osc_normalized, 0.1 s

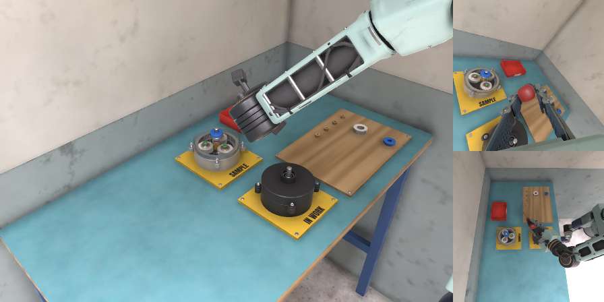R 575 81 1103, 48 -75 -46, -30 -63 71, 32. Base. Camera 83 720 1583, 56 -57 -60, -72 -70 -1

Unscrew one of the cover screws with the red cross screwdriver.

[-0.069, -0.017, 0.032, 0.156, -0.099, -0.200, 1.00, 0.000, 0.000, 0.000]
